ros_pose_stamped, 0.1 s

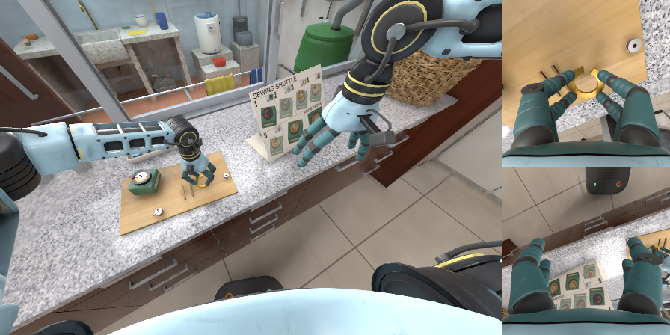R 351 -216 316, 0 0 -100, 0 100 0, 112, tips 19 -66 131, 19 66 131, -19 66 131, -19 -66 131. L 497 121 68, 0 0 -100, -19 -98 0, 30, tips 19 23 130, 19 -23 130, -19 -23 130, -19 24 130. Base. Camera 128 -12 588, 60 -9 -79, -14 -99 0
right_pose: {position: {x: 0.3513, y: -0.2162, z: 0.3156}, orientation: {x: -0.001, y: -1.000, z: -0.001, w: 0.000}}
right_gripper: {position: 0.1117}
right_thumb: {thumb_x: 0.0186, thumb_y: -0.0659, thumb_z: 0.1312}
right_index: {index_x: 0.0186, index_y: 0.0657, index_z: 0.1312}
right_middle: {middle_x: -0.0186, middle_y: 0.0657, middle_z: 0.1312}
right_ring: {ring_x: -0.0186, ring_y: -0.0657, ring_z: 0.1312}
left_pose: {position: {x: 0.4969, y: 0.1208, z: 0.0683}, orientation: {x: -0.995, y: 0.096, z: 0.002, w: 0.000}}
left_gripper: {position: 0.0303}
left_thumb: {thumb_x: 0.0191, thumb_y: 0.0232, thumb_z: 0.1303}
left_index: {index_x: 0.0186, index_y: -0.0233, index_z: 0.1305}
left_middle: {middle_x: -0.0186, middle_y: -0.0229, middle_z: 0.1304}
left_ring: {ring_x: -0.0186, ring_y: 0.0235, ring_z: 0.1305}
base: {forward: 0.0000, left: 0.0000, turn_left: 0.000}

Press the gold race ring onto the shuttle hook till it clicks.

right_pose: {position: {x: 0.3512, y: -0.2161, z: 0.3156}, orientation: {x: -0.001, y: -1.000, z: -0.001, w: 0.000}}
left_pose: {position: {x: 0.5048, y: 0.1667, z: 0.0857}, orientation: {x: -0.996, y: -0.091, z: 0.003, w: 0.000}}
left_gripper: {position: 0.0153}
left_thumb: {thumb_x: 0.0182, thumb_y: 0.0191, thumb_z: 0.1292}
left_index: {index_x: 0.0186, index_y: -0.0173, index_z: 0.1285}
left_middle: {middle_x: -0.0186, middle_y: -0.0169, middle_z: 0.1284}
left_ring: {ring_x: -0.0186, ring_y: 0.0164, ring_z: 0.1284}
base: {forward: 0.0000, left: -0.0001, turn_left: 0.000}
